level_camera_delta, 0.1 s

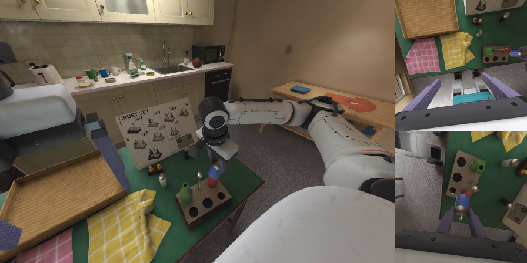R 80 404 323, 17 97 18, -64 -4 77, 40. L -187 210 93, 0 100 0, 81 0 58, 128. Base. Head -35 37. Camera 607, 0 60 80, 100 0 0

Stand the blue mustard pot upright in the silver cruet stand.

R492497483511494487492 L500500500500500500500 B500500500
